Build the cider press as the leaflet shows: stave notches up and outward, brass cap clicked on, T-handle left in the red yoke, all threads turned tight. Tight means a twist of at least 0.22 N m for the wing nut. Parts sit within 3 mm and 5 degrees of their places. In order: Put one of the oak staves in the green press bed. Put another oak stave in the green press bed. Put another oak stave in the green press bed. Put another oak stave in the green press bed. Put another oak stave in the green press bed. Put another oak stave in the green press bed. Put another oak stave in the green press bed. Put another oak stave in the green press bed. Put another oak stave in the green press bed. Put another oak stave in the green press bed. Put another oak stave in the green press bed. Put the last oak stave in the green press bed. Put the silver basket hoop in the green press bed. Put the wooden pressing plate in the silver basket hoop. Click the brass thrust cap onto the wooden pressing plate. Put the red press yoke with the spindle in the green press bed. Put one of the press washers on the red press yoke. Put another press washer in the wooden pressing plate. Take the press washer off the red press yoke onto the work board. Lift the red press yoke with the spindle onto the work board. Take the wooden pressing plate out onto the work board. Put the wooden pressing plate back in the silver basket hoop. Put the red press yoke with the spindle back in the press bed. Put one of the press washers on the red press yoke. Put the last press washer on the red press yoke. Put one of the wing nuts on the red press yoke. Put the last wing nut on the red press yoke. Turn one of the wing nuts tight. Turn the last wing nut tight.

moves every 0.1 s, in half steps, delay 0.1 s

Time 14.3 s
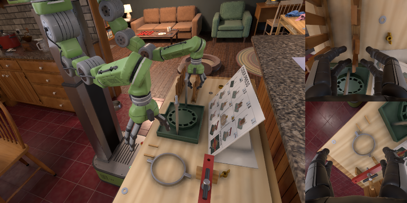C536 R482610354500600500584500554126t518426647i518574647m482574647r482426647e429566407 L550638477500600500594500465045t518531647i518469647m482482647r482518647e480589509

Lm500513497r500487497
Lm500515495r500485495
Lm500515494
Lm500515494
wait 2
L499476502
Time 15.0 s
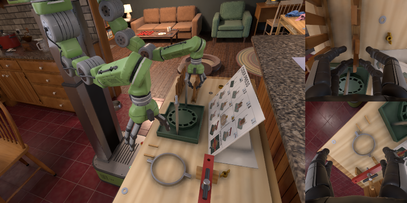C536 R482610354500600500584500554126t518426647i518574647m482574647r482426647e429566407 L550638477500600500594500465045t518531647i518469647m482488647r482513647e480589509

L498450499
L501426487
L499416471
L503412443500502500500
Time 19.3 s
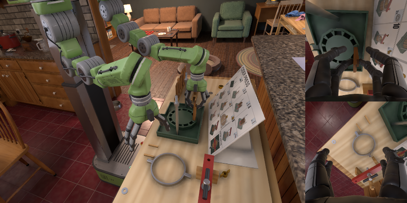C536 R482610354500600500584500554126t518426647i518574647m482574647r482426647e429566407 L539633423500600500594500465045t518531647i518469647m482488647r482513647e485569479

L498492504t500502500i500498500m500498500r500501500
L497472503t500503500i500497500m500498500r500502500
L498450504500498500500t500504500i500496500m500498500r500502500
L500428509500492500500i500496500m500492500r500508500
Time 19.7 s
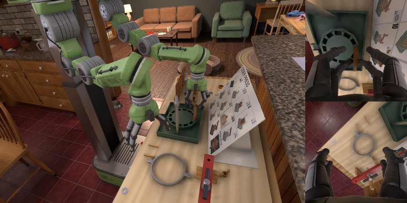C536 R482610354500600500584500554126t518426647i518574647m482574647r482426647e429566407 L539631423500600500594500465049t518533647i518468647m482485647r482515647e485568479

L501422518502480501500t500501500i500499500m500487499r500513499
L508436536500452500500t500498500i500501500m500486499r500514499
L515460555500426500500t500497500i500503500m500490500r500509500e507498525
L522484569499406502500t500496500i500504500e510508533
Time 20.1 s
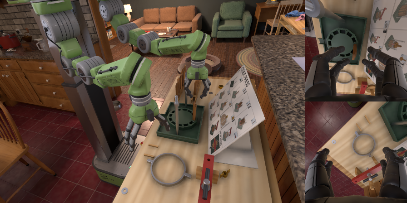C536 R482610354500600500584500554126t518426647i518574647m482574647r482426647e429566407 L540617426501600500598499480053t518535647i518465647m482474646r482526646e485565480

L524494574501396503500e511508533
L523504576501392503500
L522504575499392502500
L520508579499392502500
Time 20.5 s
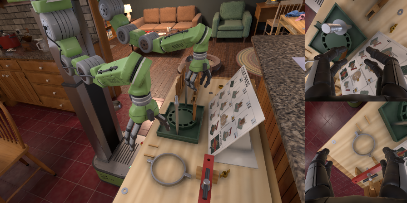C536 R482610354500600500584500554126t518426647i518574647m482574647r482426647e429566407 L545615440501600500587500549046t518531647i518469647m482469647r482530647e486567488

L518506582500392500500
L516508588502392501500
L513508591500392500500
L512508593500392500500
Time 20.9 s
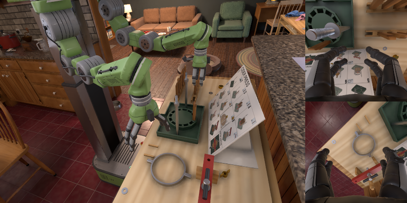C536 R482610354500600500584500554126t518426647i518574647m482574647r482426647e429566407 L550617456501600500529500596046t518531647i518469647m482469647r482530647e485569497

L511508594499392502500
L511510594499392502500
L509514594500392500500
L509520589502396501500
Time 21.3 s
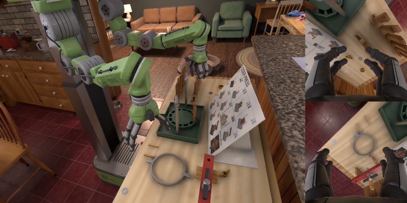C536 R482610354500600500584500554126t518426647i518574647m482574647r482426647e429566407 L553619474501600499455501589046t518531647i518469647m482469647r482530647e483570507

L508530582500406500500e496512533
L508548562500430500500e498522525
Re503500499 L502566540500456500500e497532516
L501570518500478500500
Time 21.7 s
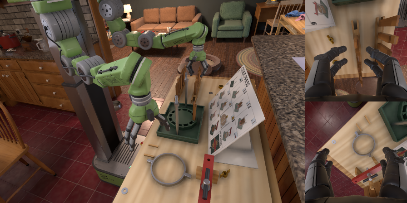C536 R482610354500600500584500554126t518426647i518574647m482574647r482426647e429566407 L555626491501600500410501543046t518531647i518469647m482469647r482530647e481572514

L499562506
L499536502
hold
hold
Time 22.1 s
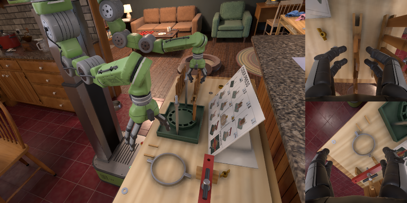C536 R482610354500600500584500554126t518426647i518574647m482574647r482426647e429566407 L555638493500600500406500534046t518531647i518469647m482469647r482530647e481577515

L497498501
hold
hold
L498500499
hold
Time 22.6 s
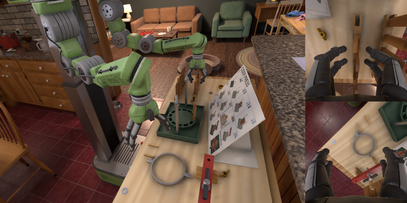C536 R482610354500600500584500554126t518426647i518574647m482574647r482426647e429566407 L555638493500600500406500535046t518531647i518469647m482469647r482530647e481577516

hold
hold
Lm500511501r500489501
Lm500513499r500487499
Lm500514499r500486499
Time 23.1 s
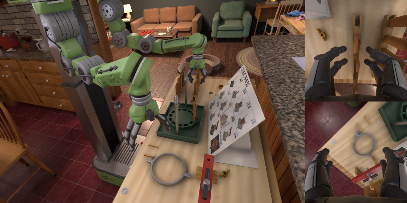C536 R482610354500600500584500554126t518426647i518574647m482574647r482426647e429566407 L555638493501600500406500535046t518531647i518469647m482471647r482529647e481577515

Lm500515497r500485497
Lm500514497r500486497
Lm500513497r500488497
Lm500514496r500485495
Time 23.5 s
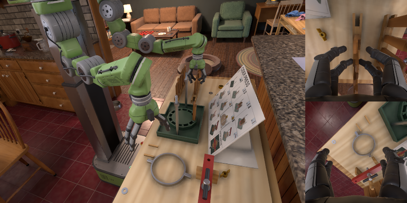C536 R482610354500600500584500554126t518426647i518574647m482574647r482426647e429566407 L555638493500600500406500535046t518531647i518469647m482487646r482513646e481577515

hold
hold
L498472499m500514495
L501446498
L514424489500498500500
